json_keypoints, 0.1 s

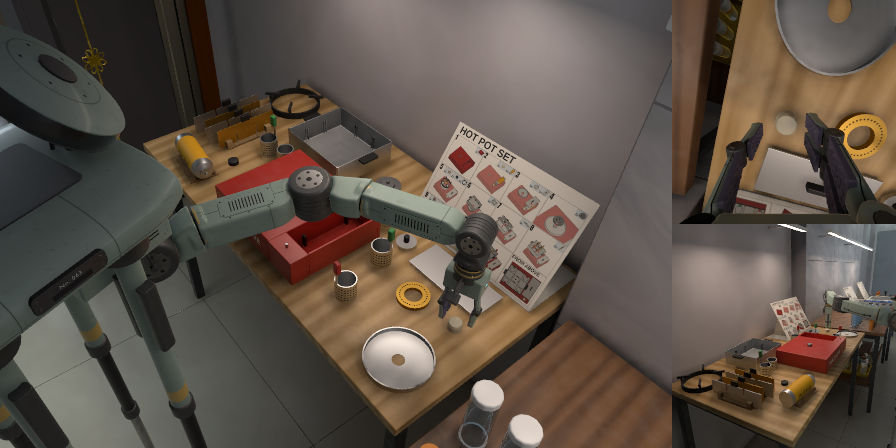R 575 -570 62, 0 0 -100, 0 100 0, 53. Base. Camera -241 -775 1080, 61 40 -68, 55 -83 0
{"arm": {"points": [574.5, -569.7, 182.4, 574.7, -606.8, 62.5, 574.9, -533.7, 62.2]}, "base": [0.0, 0.0, 0.000]}

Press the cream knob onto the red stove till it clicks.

{"arm": {"points": [580.8, -567.1, 173.8, 580.9, -604.0, 54.0, 581.0, -530.9, 53.7]}, "base": [-0.1, -0.1, 0.000]}
